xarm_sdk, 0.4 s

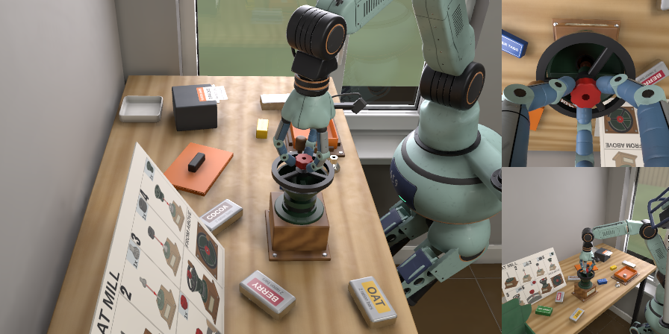R 429 270 197, 0 0 -100, 63 78 0, 27, tips 0 -21 146, 18 11 146, -20 10 146. Base. Camera 725 1061 792, -19 -78 -59, -98 22 3
arm.set_servo_cartesian([429.2, 270.3, 197.1, -179.9, -0.1, 140.9])
arm.set_gripper_position(161)
arm.move_thumb(0.0, -20.9, 146.1)
arm.move_index(18.4, 11.3, 146.4)
arm.move_middle(-19.5, 9.7, 146.3)
base.move(0.0, 0.0, 0.0)

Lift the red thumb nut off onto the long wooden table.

arm.set_servo_cartesian([428.3, 269.8, 198.1, -179.9, -0.1, 186.2])
arm.set_gripper_position(71)
arm.move_thumb(0.0, -8.8, 141.0)
arm.move_index(2.4, 0.3, 137.4)
arm.move_middle(-1.4, 2.1, 137.4)
base.move(-0.1, 0.0, 0.0)
